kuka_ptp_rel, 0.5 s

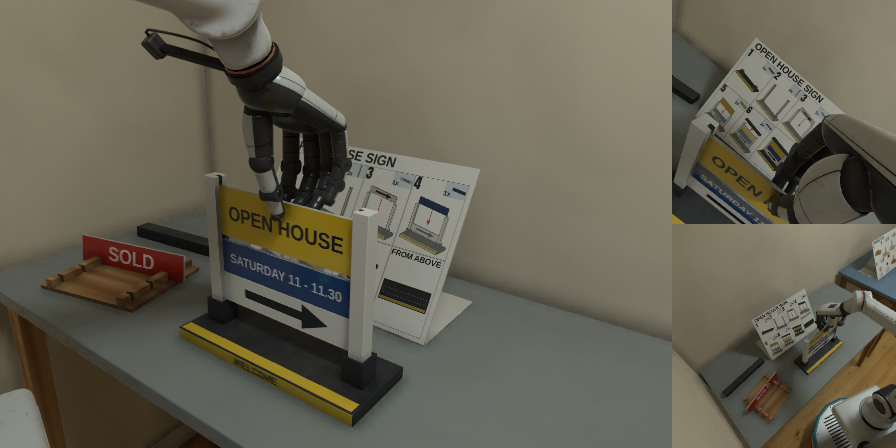R joints 1 -18 120 6 54 -47, 509 69 246, -1 0 -100, 92 39 0, 0, tips 23 57 176, 30 78 177, 7 76 176, -18 85 173, -39 88 155. Torso joints 353. Base. Camera 161 -524 467, 56 76 -34, 81 -59 2

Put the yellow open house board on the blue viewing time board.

PTP_REL {A1 0.00, A2 0.14, A3 0.72, A4 0.57, A5 -0.96, A6 -0.14}
SET_thumb({thumb_x -3.2, thumb_y -25.8, thumb_z 10.8})
SET_index({index_x 1.3, index_y 12.4, index_z 6.0})
SET_middle({middle_x -0.3, middle_y 11.0, middle_z 5.9})
